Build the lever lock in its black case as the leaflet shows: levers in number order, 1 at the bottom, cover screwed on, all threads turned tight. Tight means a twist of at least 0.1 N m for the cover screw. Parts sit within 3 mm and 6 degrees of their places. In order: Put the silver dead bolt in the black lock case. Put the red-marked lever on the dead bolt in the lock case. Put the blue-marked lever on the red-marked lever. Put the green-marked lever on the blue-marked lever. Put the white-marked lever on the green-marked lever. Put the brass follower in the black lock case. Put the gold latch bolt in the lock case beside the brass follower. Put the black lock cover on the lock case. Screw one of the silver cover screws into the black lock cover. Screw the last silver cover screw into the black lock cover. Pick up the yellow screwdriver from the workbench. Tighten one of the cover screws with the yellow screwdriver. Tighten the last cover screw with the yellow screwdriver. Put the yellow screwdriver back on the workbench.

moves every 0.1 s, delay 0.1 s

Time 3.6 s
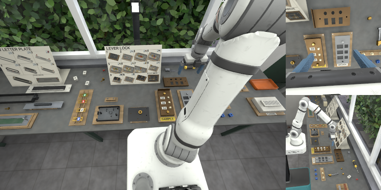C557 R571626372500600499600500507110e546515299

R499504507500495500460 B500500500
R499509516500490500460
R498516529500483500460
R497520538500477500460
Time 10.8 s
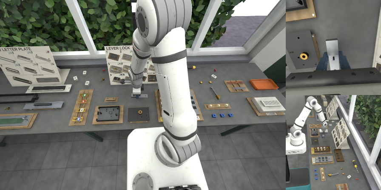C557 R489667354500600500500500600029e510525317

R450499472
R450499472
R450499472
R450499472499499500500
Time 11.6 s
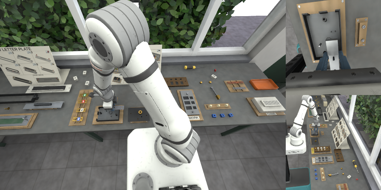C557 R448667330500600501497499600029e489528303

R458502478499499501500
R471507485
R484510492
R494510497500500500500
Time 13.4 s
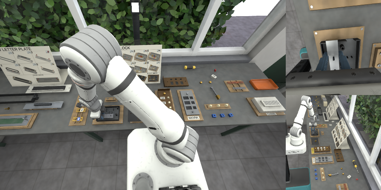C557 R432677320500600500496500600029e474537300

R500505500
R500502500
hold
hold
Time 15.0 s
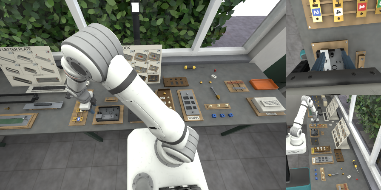C557 R415665331500600500496500600045e471540302

R455500530
R455501530
R458501528
R462502525
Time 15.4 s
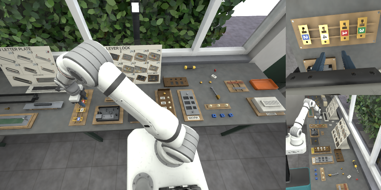C557 R396665344500600500496500600045e462554308

R471505519
R482510512
R492511505
R497509502
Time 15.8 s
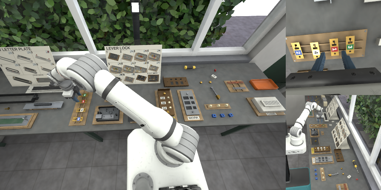C557 R386668350500600500496500600045e457564312

R499505500
R500502500
hold
hold
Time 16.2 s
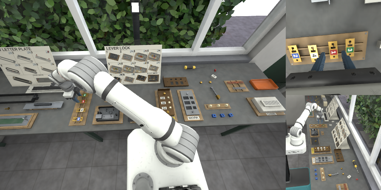C557 R386670351500600500496500600045e457565312

R500506500
R500513500
R500518500500499500500
R500518500
R500515500
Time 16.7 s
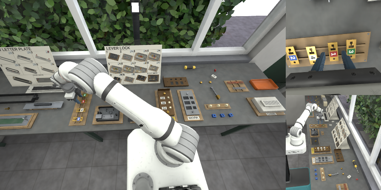C557 R386676351500600500495500600045e455569313

R500512500
R500508500
R500505499
hold
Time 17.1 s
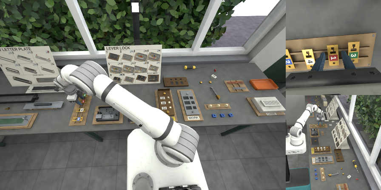C557 R386680351500600500495500600045e454571313

hold
hold
R500500500500500500460
R500500500500500500460
R500500500500500500460
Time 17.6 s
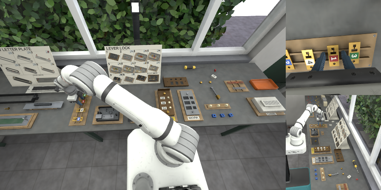C557 R386681351500600500495500600039e454571313

R500500500500500500466
hold
hold
R500495500
R500487500
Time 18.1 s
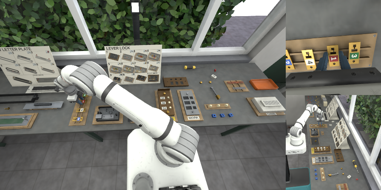C557 R386681351500600500495500600029e454571313

R502475499
R506465497
R517469490
R533483481
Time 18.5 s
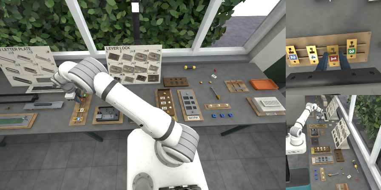C557 R387670350500600500495500600029e459561311

R545495474
R549499472
R549500471
R549500471
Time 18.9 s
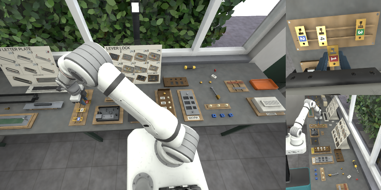C557 R403667341499600500495500600029e466548307

R549499471500501499500
R549500472
R547501473
R544501475
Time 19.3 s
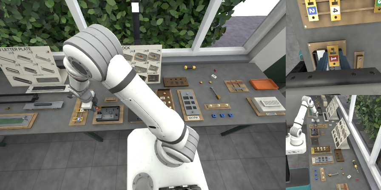C557 R423667329500600501496499600029e475536301

R534504481
R521509488
R510512494
R504510498
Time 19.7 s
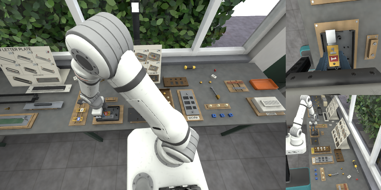C557 R437669321500600500496500600029e480531298

R501506500
hold
hold
hold
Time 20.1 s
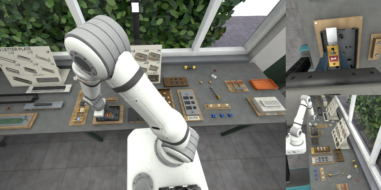C557 R439672320500600500496500600029e479532299

R500502500
R500505500
R501508500
R501509500
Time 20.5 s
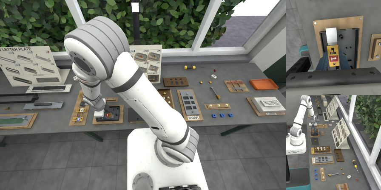C557 R439674320500600500496500600029e478533299

R500510500
R499510500
R500509499
R500506499
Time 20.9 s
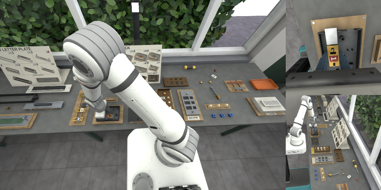C557 R439678320500600500496500600029e476536300

R500503500
hold
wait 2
R500500500500500500510
R500500500500500500504
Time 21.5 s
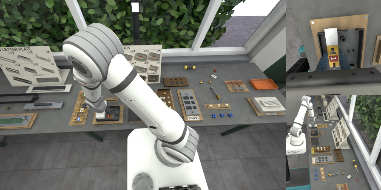C557 R439679320500600500496500600029e475537301

R500495500
R500488500
R500477498500500500512
R500470499
